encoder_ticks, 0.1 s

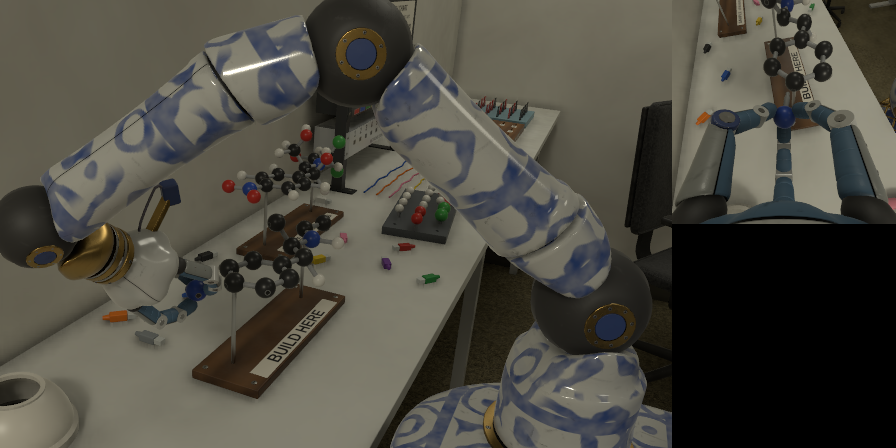R joints -23 42 4 87 -44 92 -95, 504 31 922, -12 -81 -58, -78 44 -45, 20, tips 0 -18 146, 16 10 146, -16 9 146. Torso joints 453. Base. Camera 84 649 1306, 34 -87 -36, -92 -39 7
1781,2524,2094,3032,1547,3091,962,20,0,-18,146,16,10,146,-16,9,146,453,0,0,2048

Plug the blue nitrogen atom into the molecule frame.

1781,2523,2096,3037,1549,3088,963,5,0,-9,143,5,4,141,-4,2,140,453,0,0,2048
